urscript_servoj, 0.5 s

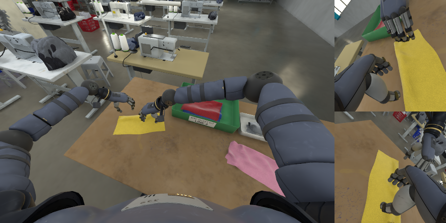R joints 88 14 -112 92 87 -29 0, 479 99 85, 1 3 -100, 20 98 4, 56, tips 15 11 124, 21 82 125, 4 82 125, -13 83 121, -27 85 109. L joints 53 52 -59 82 99 -62 -55, 561 252 84, 1 -3 -100, -32 95 -4, 56, tips 15 -11 124, 21 -82 125, 4 -82 125, -13 -83 122, -27 -85 109. Torso joints 716. Base. Head 0 52. Camera 125 0 621, 61 0 -79, 0 -100 0
servoj([1.5281, 0.2526, -1.9529, 1.6006, 1.5183, -0.4980, -0.0086]) # right
rq_move(107) # right
set_thumb([0.015, 0.011, 0.124]) # right
set_index([0.021, 0.082, 0.125]) # right
set_middle([0.004, 0.082, 0.125]) # right
set_ring([-0.013, 0.083, 0.121]) # right
set_little([-0.027, 0.085, 0.109]) # right
servoj([0.9265, 0.9079, -1.0272, 1.4368, 1.7361, -1.0835, -0.9597]) # left
rq_move(107) # left
set_thumb([0.015, -0.011, 0.124]) # left
set_index([0.021, -0.082, 0.125]) # left
set_middle([0.004, -0.082, 0.125]) # left
set_ring([-0.013, -0.083, 0.122]) # left
set_little([-0.027, -0.085, 0.109]) # left
set_torso([0.716])
set_base([0.000, 0.000, 0.0000])
set_head([-0.0017, 0.9088])

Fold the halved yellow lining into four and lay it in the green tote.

servoj([1.4372, 0.2108, -1.8488, 1.5079, 1.7573, -0.6203, -0.4704]) # right
rq_move(102) # right
set_index([0.021, 0.083, 0.125]) # right
set_middle([0.004, 0.083, 0.125]) # right
set_ring([-0.013, 0.084, 0.121]) # right
servoj([0.9556, 0.8208, -1.0302, 1.3398, 1.7825, -1.2157, -1.1657]) # left
rq_move(104) # left
set_index([0.021, -0.083, 0.125]) # left
set_middle([0.004, -0.083, 0.125]) # left
set_little([-0.027, -0.086, 0.109]) # left
